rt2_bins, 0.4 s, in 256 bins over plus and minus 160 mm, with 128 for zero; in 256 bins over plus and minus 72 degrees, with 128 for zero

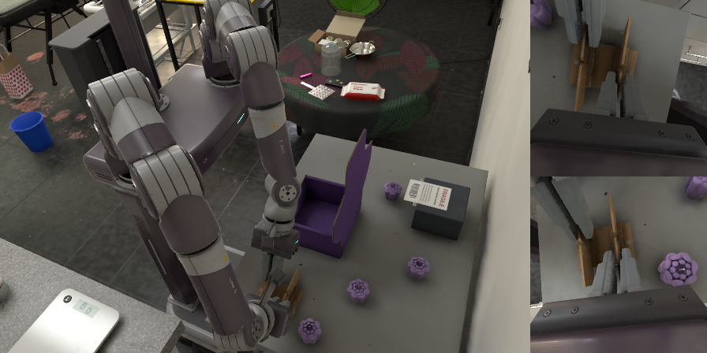R 396 -264 45, 0 64 -77, 100 1 0, 12. L 346 -203 42, 0 -45 -89, -100 -1 0, 12. Base. Camera 632 -629 868, -37 60 -70, 89 44 -10

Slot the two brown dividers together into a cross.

0 128 127 128 127 128 128 241 128 128 128 128 128 128 242 128 128 128
